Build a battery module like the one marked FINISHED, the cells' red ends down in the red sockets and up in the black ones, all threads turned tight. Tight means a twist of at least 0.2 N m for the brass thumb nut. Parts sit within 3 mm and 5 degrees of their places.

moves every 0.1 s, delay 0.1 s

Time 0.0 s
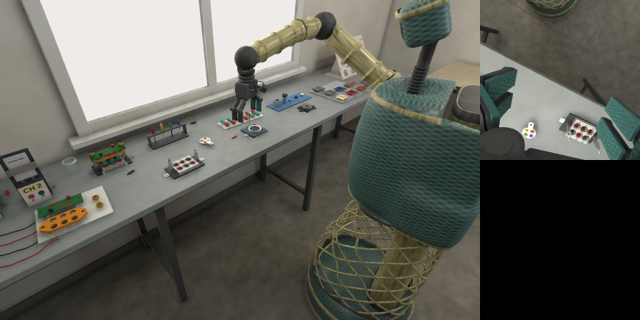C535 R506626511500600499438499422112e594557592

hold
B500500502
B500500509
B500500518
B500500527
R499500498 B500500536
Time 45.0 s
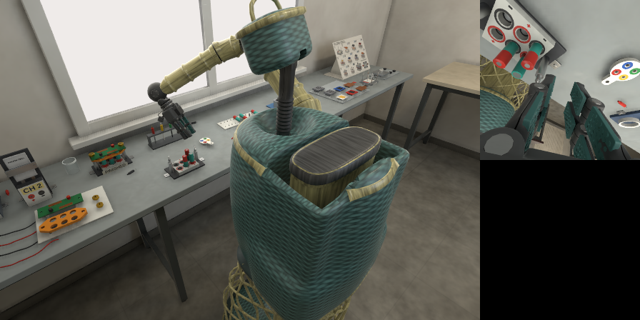C535 R436661543549586483535499594025e516560556

R533498542509506514500e559481512
R533499541509506514500e560485510
R534500541509505514500e561489509
R534500542509505514500e561492508
R534499542509506514500
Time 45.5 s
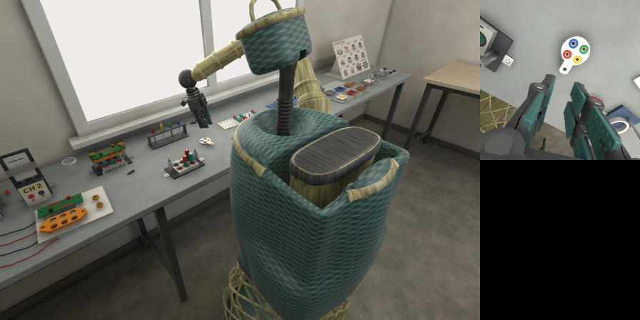C535 R455661565523597494546494589025e550552562

R533500541510506514500
R532500540510505514500
R532499540510505513500
R533499541509506513500
R533499541509506514500
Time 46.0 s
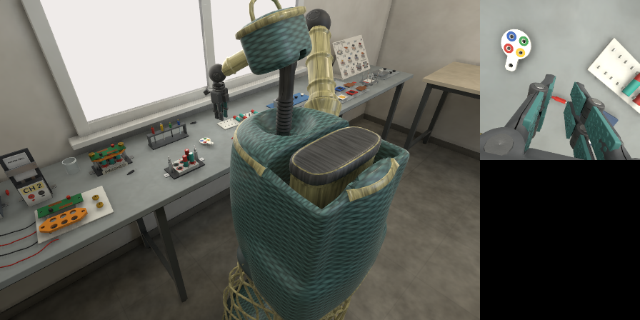C535 R474660587497599511557492582025e582551563

R533500541510506514500
R533500541510506514500
R533499541510506513500
R533499541509506513500
R533500542510506514500
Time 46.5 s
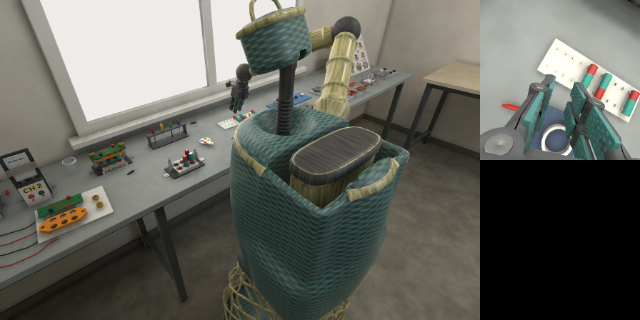C535 R493660609474592530567494574025e613559561

R533501542510506514500
R534504541511506513500
R533508540511506512500
R531513539512507512500
R529519538513507511500
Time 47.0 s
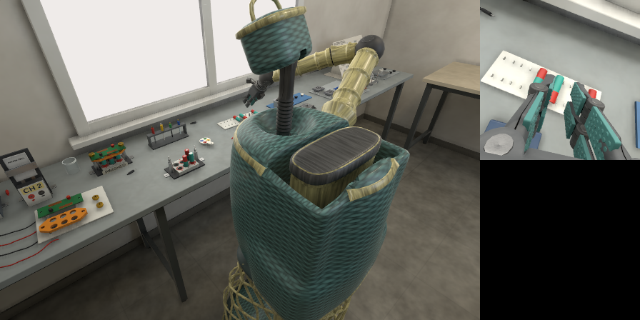C535 R512662631457575550576499565025e640578558

R526523533512506509500
R521524525509505507500
R514521516506504505500
R506518506
R501512500
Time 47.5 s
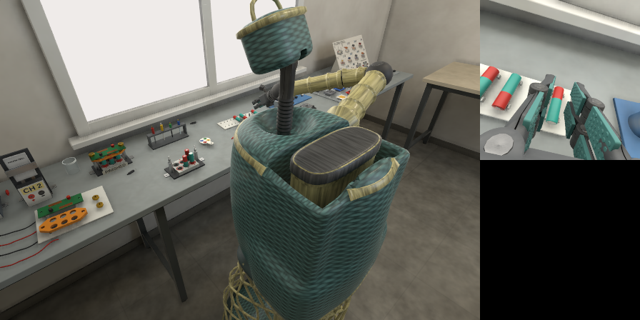C535 R524674647452558566581501558025e654604557

R499504499
R499500499
R498500499
hold
hold
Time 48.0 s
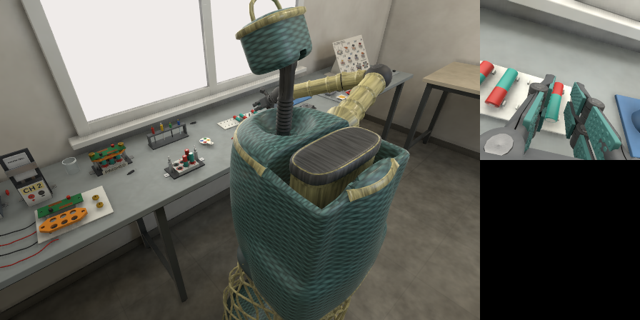C535 R524677646453558567582500557025e654606557

hold
hold
R499498499
hold
R500499499
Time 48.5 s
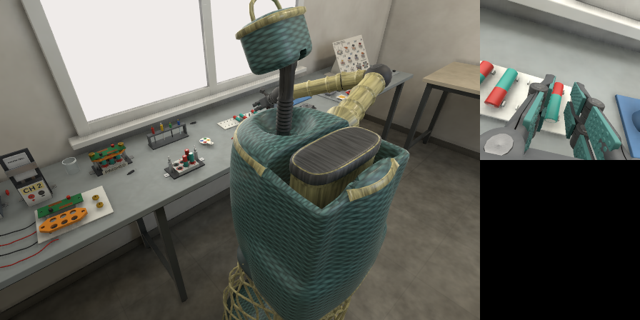C535 R525677647453558567582500557025e654606557

hold
hold
R497505502500500499504
R495511505
R494513505499501499500
R496511503
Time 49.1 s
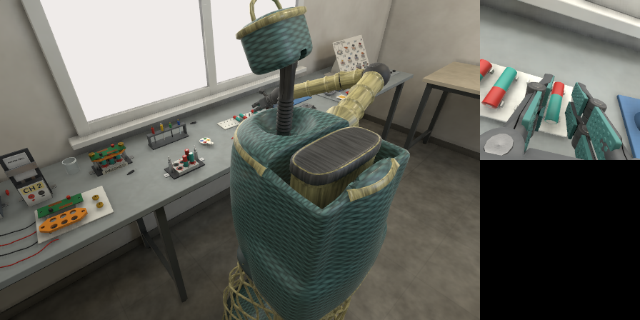C535 R524680648453558567582500557029e652605559

R497507501
R499505500
hold
hold
hold
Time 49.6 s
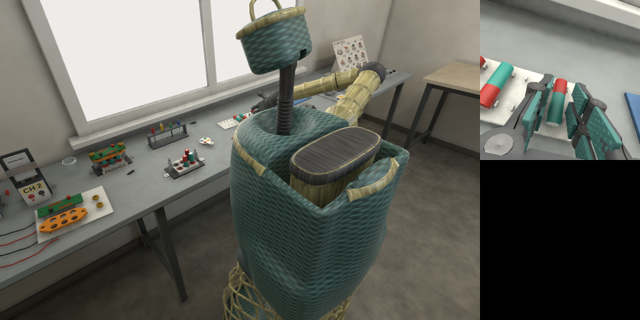C535 R523684649454559567582500557029e649604561

R499499499500500500471
hold
hold
hold
R500494499
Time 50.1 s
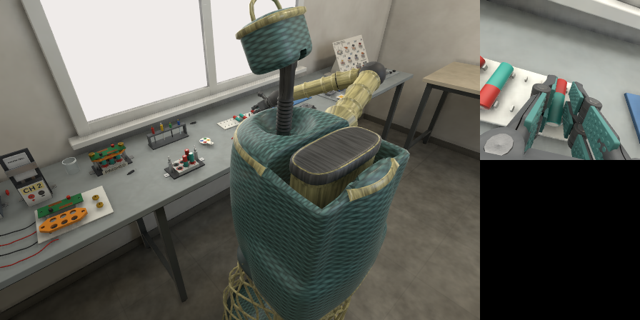C535 R522684649454559567582500557020e649604561

R500484499
R498472497499499499500
R495462494498499498500
R489456487496498496500
R484455479493496494500e484450493
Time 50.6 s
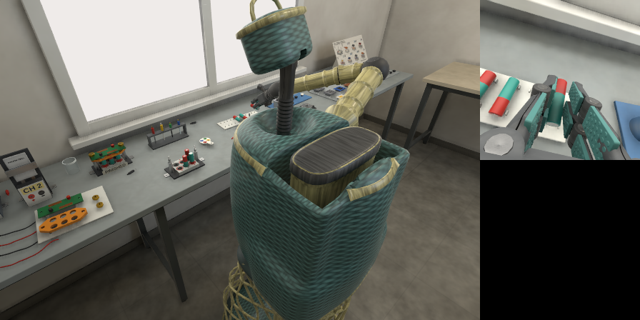C535 R521671647454561565582500558020e650599559

R480458473491495492500e477442492
R476463468490494490500e470442492
R472470465489494489500
R469478462490494489500
R467486459490494489500
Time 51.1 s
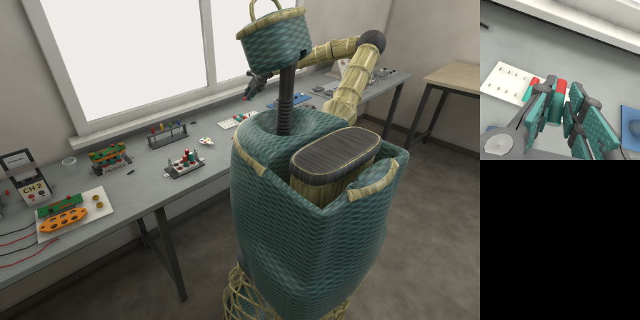C535 R509651632460578548575498566020e637571555

R465493457491493488500
R465498457492493488500
R465500456492494488500
R466500456492495488500
R466501457492494488500
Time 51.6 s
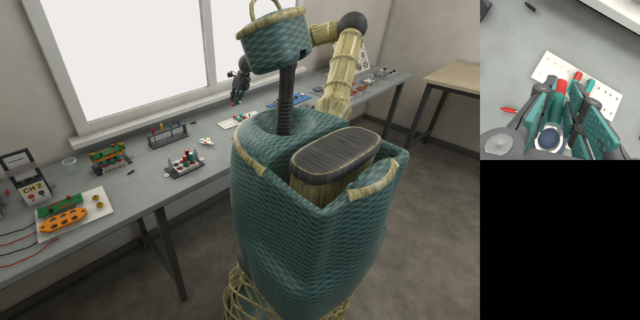C535 R490649609474591531567494574020e614553556

R466501457492494489500
R466501457492494489500
R466500457492494488500
R466500457492495488500
R466500457492495489500
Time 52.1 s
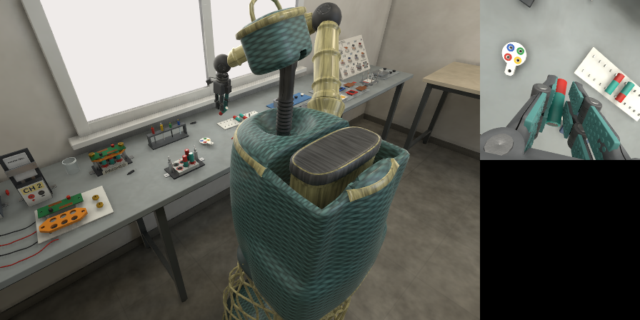C535 R469649584494599513556492583020e581544557

R466500457492495489500
R467500457492494489500
R466501457492494488500
R466500458492495488500
R466500458492495489500
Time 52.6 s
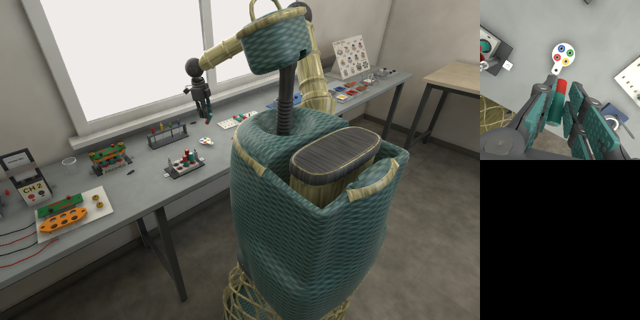C535 R452649563513599500546494588020e558543557

R467500458492494489500
R468501457492494489500
R468502458493495488500
R467504458493495488500e443513483
R467508459494495488500
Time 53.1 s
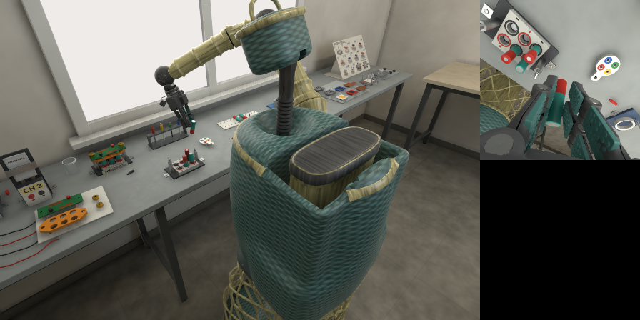C535 R434649541535593488536498593020e528548552

R468513460495494488500
R474522464496494489500
R481532471497496491500
R490537481498498494500
R499537492
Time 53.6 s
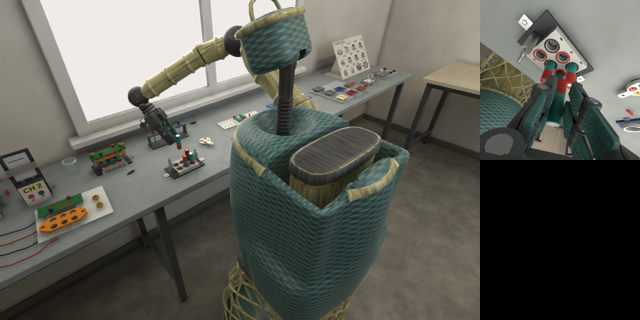C535 R419661522554583485527500596020e498561543

R504531498
R504522499
R502513499
hold
hold
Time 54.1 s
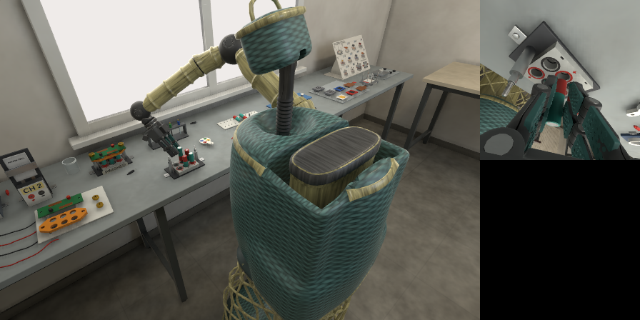C535 R420674521555582484527500596020e493568545

hold
hold
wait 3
R500502501500500499500
R500505502500500498500
R499507501
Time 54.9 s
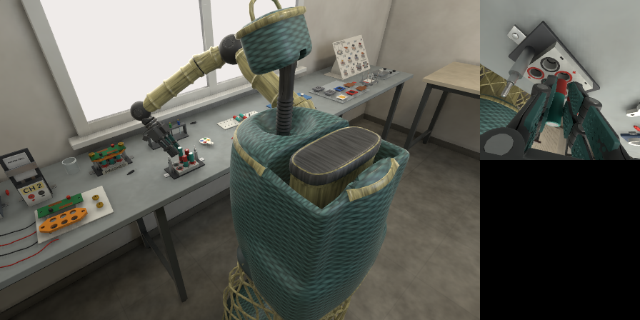C535 R420674521555582485527500596020e493569545

R499507500
R500507499
R500507499
R500507500
R500507500
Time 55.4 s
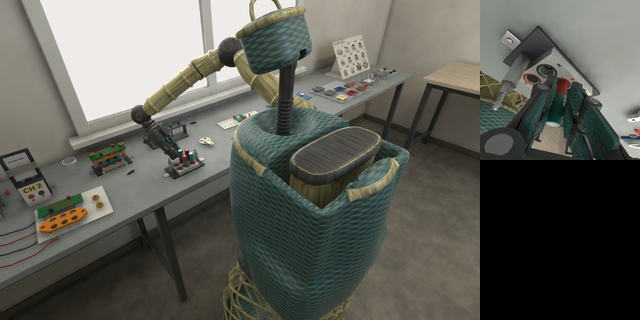C535 R420679521556581485527500596020e491571545

R500506499e497501497
R500504499e497500497
hold
R500500500500500500500
hold
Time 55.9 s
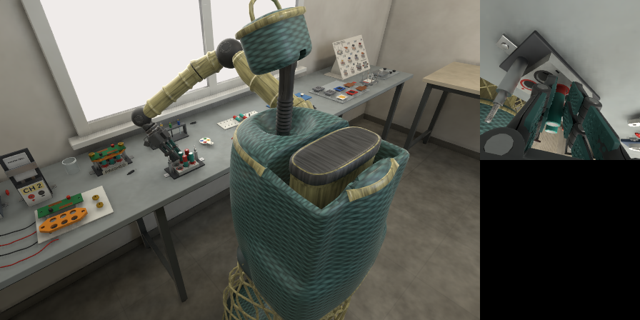C535 R420681521556581485527500596020e490572545

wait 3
R500500500
R500500501
hold
R500500500
hold
hold
R500500500500500500510
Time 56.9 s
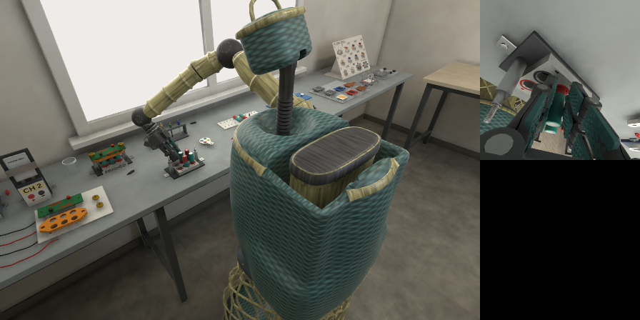C535 R420681521556581485527500596020e490572545

R500500500500500500505
hold
hold
R499495500
R497486501
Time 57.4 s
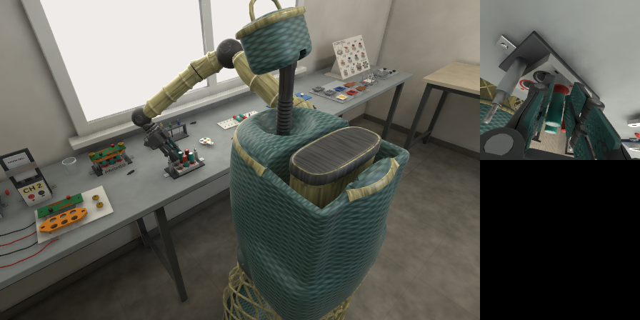C535 R420681521556581485527500596025e490573545

R496474503500500501500
R497463507501501502500
R504462517502503505500
R517470528503505509500
R526480537504506512500
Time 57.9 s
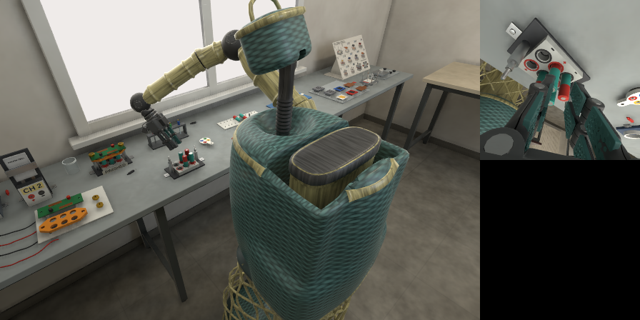C535 R420665527551585485530499596025e496565545

R531487541505507513500
R531493541506507513500e555477517
R531496541507506512500
R531498541507506512500
R531499542508507512500
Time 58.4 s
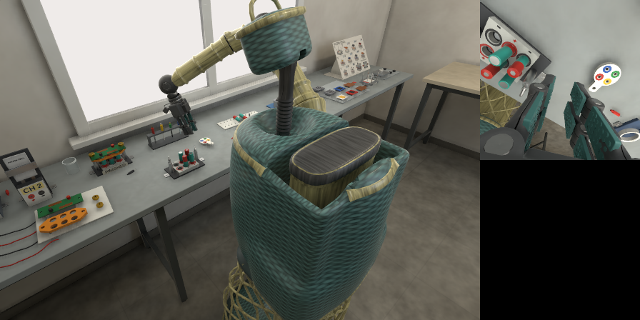C535 R437660549528596491541497591025e526551554

R532499543508507512500
R532499542508506512500
R532500541508506511500
R530500541508507511500e548492502
R530499541508507512500e548493500
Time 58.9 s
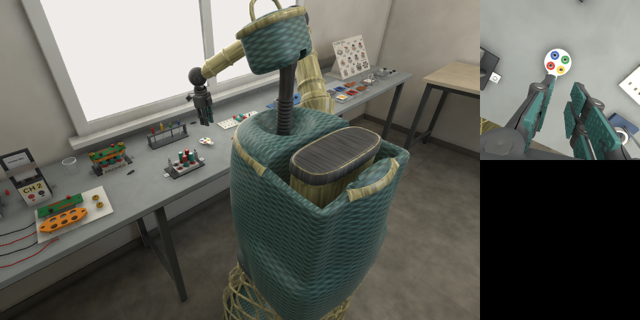C535 R455660572505600503554494584025e556546559

R531499541509506512500
R532500542509506512500
R531500541508507511500
R531499542508507511500
R531499542508507512500
